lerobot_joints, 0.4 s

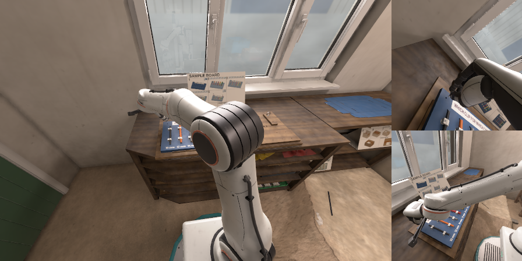R joints -31 17 93 -65 46 46, 710 254 86, 21 -21 -95, 98 5 21, 0, tips 22 57 176, 34 73 178, 9 73 178, -15 60 80, -31 60 72. Torso joints 284. Base. Head -7 42. Camera 24 147 578, 74 -9 -67, -12 -99 0
{"j1.pos": -31.1, "j2.pos": 17.4, "j3.pos": 93.2, "j4.pos": -64.6, "j5.pos": 46.4, "j6.pos": 46.0, "grip.pos": 0, "thumb_x.pos": 21.7, "thumb_y.pos": 57.2, "thumb_z.pos": 176.2, "index_x.pos": 34.2, "index_y.pos": 73.4, "index_z.pos": 178.2, "middle_x.pos": 8.8, "middle_y.pos": 72.8, "middle_z.pos": 177.7, "ring_x.pos": -14.5, "ring_y.pos": 60.4, "ring_z.pos": 79.6, "little_x.pos": -31.1, "little_y.pos": 59.5, "little_z.pos": 72.4, "t1.pos": 284.2, "forward.pos": 0.0, "left.pos": 0.0, "turn_left.pos": 0.0, "pan.pos": -7.0, "tilt.pos": 42.0}

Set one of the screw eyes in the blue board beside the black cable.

{"j1.pos": -32.2, "j2.pos": 17.5, "j3.pos": 95.8, "j4.pos": -72.4, "j5.pos": 46.1, "j6.pos": 53.1, "grip.pos": 0, "thumb_x.pos": 23.4, "thumb_y.pos": 65.2, "thumb_z.pos": 173.9, "index_x.pos": 32.7, "index_y.pos": 67.3, "index_z.pos": 175.7, "middle_x.pos": 8.1, "middle_y.pos": 68.5, "middle_z.pos": 175.9, "ring_x.pos": -14.8, "ring_y.pos": 60.8, "ring_z.pos": 79.2, "little_x.pos": -30.4, "little_y.pos": 59.4, "little_z.pos": 72.3, "t1.pos": 284.3, "forward.pos": -0.1, "left.pos": 0.0, "turn_left.pos": 0.0, "pan.pos": -7.0, "tilt.pos": 41.9}
